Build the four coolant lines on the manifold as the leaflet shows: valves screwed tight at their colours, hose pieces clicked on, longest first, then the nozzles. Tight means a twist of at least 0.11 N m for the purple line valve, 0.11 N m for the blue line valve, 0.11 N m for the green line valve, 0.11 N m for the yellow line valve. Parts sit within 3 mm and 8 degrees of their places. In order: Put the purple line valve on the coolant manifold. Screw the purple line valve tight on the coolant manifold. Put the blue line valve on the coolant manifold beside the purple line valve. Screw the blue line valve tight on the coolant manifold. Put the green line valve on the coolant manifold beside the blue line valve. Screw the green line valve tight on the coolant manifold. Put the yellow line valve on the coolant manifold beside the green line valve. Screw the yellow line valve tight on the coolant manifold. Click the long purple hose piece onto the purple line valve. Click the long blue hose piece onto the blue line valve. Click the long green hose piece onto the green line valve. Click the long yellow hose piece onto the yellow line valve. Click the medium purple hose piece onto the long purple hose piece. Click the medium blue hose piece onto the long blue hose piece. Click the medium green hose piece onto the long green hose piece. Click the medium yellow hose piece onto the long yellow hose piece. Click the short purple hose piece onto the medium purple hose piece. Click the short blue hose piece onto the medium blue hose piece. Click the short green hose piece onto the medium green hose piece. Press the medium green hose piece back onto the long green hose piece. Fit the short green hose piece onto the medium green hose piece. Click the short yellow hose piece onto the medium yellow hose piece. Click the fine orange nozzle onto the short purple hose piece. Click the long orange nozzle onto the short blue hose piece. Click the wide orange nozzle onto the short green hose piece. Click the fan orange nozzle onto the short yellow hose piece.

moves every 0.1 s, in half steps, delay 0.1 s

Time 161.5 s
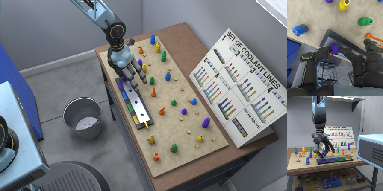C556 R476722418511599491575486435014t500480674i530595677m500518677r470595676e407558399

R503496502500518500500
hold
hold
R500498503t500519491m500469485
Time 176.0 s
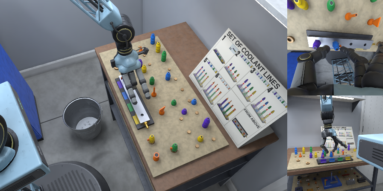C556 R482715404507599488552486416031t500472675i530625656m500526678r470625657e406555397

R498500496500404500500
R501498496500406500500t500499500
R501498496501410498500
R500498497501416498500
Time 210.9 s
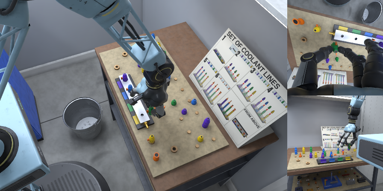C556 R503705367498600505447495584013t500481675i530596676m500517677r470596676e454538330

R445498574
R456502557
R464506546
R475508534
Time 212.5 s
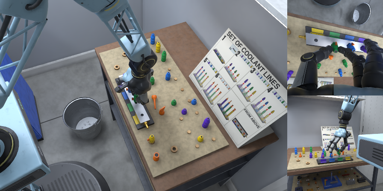C556 R490715386492599510446487583013t500481675i530595676m500517677r470595676e457543341

hold
hold
hold
R498506499
R500512497
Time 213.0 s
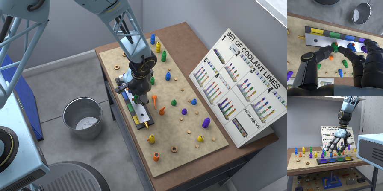C556 R490716386492599510446487583013t500481675i530595676m500517677r470595676e458544341

R501514498
R500512500
Rt500523489m500462479
hold
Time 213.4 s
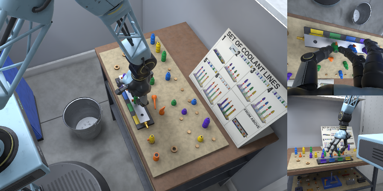C556 R490718386492599510446487583012t500482674i530595676m500518677r470595676e460545341

R500506500i500501499
hold
R500506500500504500500
R501504498500522500500r500501499
R500504497498548499500
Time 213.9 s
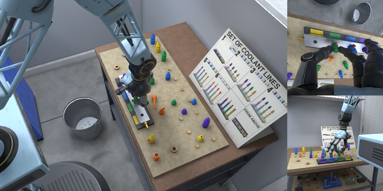C556 R490718386492599510447487584012t500482674i530595676m500518677r470595676e460545341

R498504499498578499500
R498504499499602502500
R497504498500612500500e456492552
R498504499500610500500
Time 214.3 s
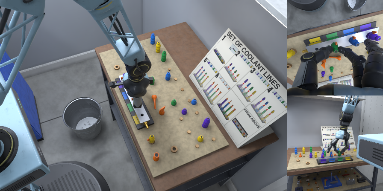C556 R489718386498599513498487599012t500482674i530596676m500518677r470596675e454543346

R498504499500600500500
R498504499500592500500
R497504500497586500500
R499504502497580500500
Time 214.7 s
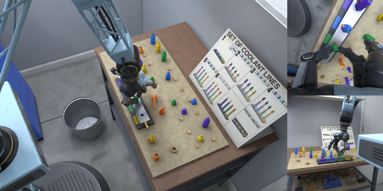C556 R489718385508599511568487572012t500482674i530596676m500518677r470596675e445542357

R500504500500576500500e445514568
R500504500500574500500
R500504500499574502500
R499504502499574502500t500521491i500501500m500465482
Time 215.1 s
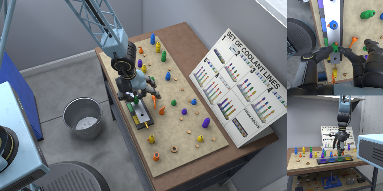C556 R489718385512599505597488523012t500482674i530596676m500518677r470596675e433544372

R500504503498574499500t500517493i500503499m500470485r500502499
R500504503498578499500t500514495i500504498m500475489r500504498
R500506503499584502500t500511496i500506497m500479491r500507497
R502506501499586502500i500507496r500507497
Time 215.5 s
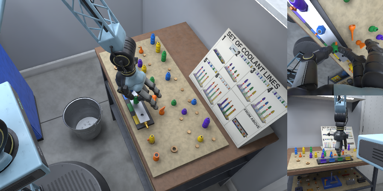C556 R489718386512599497594488467013t500481675i530598675m500518677r470598675e420550386

R503506502499584502500i500506497m500479491r500506497e447558572
R503506502500584500500
R503506502500586500500i500503498r500503498
R503506502499586502500
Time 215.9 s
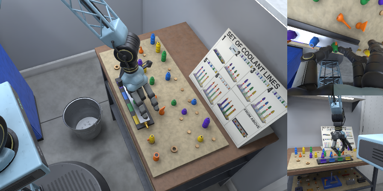C556 R489718386508599491555488417013t500481675i530606671m500518677r470605671e409561401

R503506502499584502500e477558548
R504506501499584502500
R504504501500588500500
R506504499500584500500e497544528
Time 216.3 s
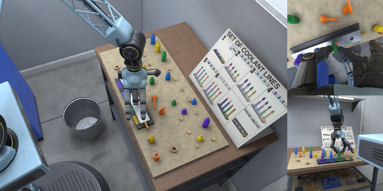C556 R489718386500599488494488401013t500481675i530607670m500518677r470607670e404572410

R506506499500570500500t500511496i500501500m500480492
R506506499499550502500m500482492r500501499
R506504499502526501500t500509497i500501499m500483493
hold
